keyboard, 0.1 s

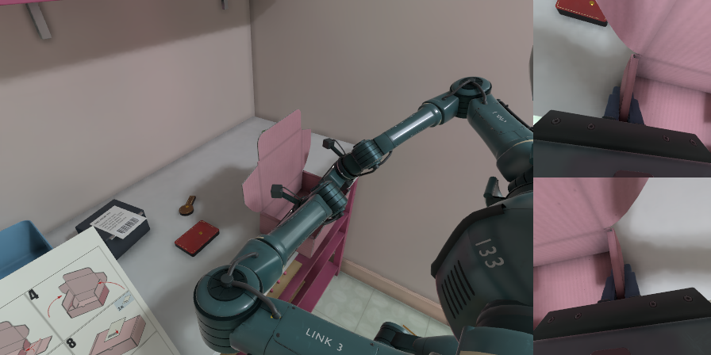R 139 551 702, -50 79 35, 55 -3 83, 9. L 11 552 522, -50 80 32, 55 1 83, 10. Base. Camera 1359, -1 58 81, 100 2 0

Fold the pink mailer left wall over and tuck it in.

R> a3 r1 w8 x9 L> a4 w9 x2
